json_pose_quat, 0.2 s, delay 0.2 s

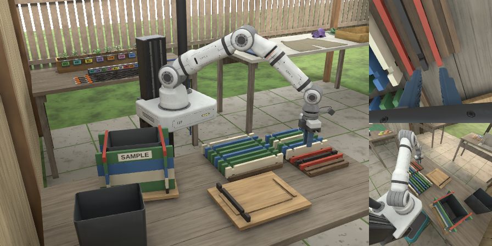R 620 339 139, 1 0 -100, 90 -43 1, 24. Base. Camera 1488 -856 880, -77 49 -41, 55 83 -3
{"arm": {"position": [0.620, 0.339, 0.139], "rotation": [0.003, 0.846, 0.533, 0.002], "gripper": 0.024}, "base": [0.000, 0.000, 0.000]}

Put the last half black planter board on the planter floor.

{"arm": {"position": [0.616, 0.418, 0.144], "rotation": [0.001, 0.779, 0.627, 0.003]}}
